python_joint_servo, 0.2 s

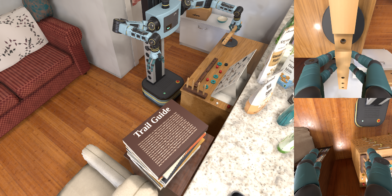R joints 35 119 -29 122 115 -85 -75, 323 -426 992, 0 0 -100, 0 100 0, 112, tips 19 -66 131, 19 66 131, -19 66 131, -19 -66 131. L joints 46 75 -49 70 66 -84 0, 440 622 816, -3 25 -97, -99 -13 0, 27, tips 19 22 130, 19 -22 131, -19 -21 131, -19 22 130. Torso joints 627. Base. Camera 1118 -1228 1972, -49 41 -77, 71 70 -8
right.servo_j([0.604, 2.084, -0.513, 2.135, 2.004, -1.475, -1.304])
right.gripper.move(0.112)
right.move_thumb(0.019, -0.066, 0.131)
right.move_index(0.019, 0.066, 0.131)
right.move_middle(-0.019, 0.066, 0.131)
right.move_ring(-0.019, -0.066, 0.131)
left.servo_j([0.809, 1.303, -0.860, 1.218, 1.155, -1.470, 0.007])
left.gripper.move(0.027)
left.move_thumb(0.019, 0.022, 0.130)
left.move_index(0.019, -0.022, 0.131)
left.move_middle(-0.019, -0.021, 0.131)
left.move_ring(-0.019, 0.022, 0.130)
torso.move(0.627)
base.move(0.000, 0.000, 0.000)

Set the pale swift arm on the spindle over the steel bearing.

right.servo_j([0.605, 2.084, -0.514, 2.135, 2.004, -1.475, -1.304])
left.servo_j([0.803, 1.295, -0.862, 1.206, 1.156, -1.460, 0.004])
left.gripper.move(0.013)
left.move_thumb(0.019, 0.002, 0.122)
left.move_index(0.019, 0.014, 0.112)
left.move_middle(-0.019, 0.014, 0.111)
left.move_ring(-0.019, -0.012, 0.113)
